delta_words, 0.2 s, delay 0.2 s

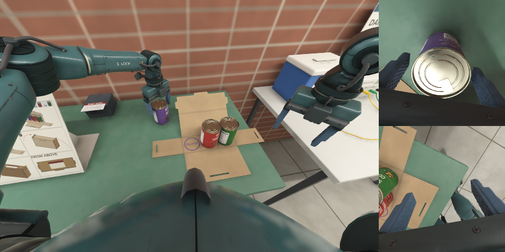R 301 286 233, 2 100 -1, 75 -2 -66, 87. L -139 396 478, -1 100 0, 65 0 76, 96. Base. Head 2 48. Camera 1286, 0 74 67, 100 0 0

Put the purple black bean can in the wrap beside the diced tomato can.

R right 0 L down 14 tipaway 0 B500500500 E499500
